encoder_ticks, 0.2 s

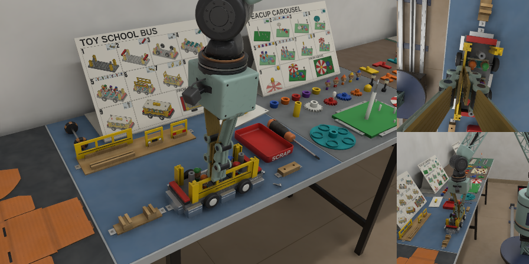R joints 47 32 110 0 38 -49, 508 -518 94, 0 0 -100, 3 -100 0, 3. Torso joints 22. Base. Camera 860 -19 579, -44 -72 -54, -86 51 2
2588,2412,3303,2053,2478,1486,3,22,0,0,2048

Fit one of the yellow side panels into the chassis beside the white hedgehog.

2588,2413,3304,2053,2477,1486,18,22,0,0,2048
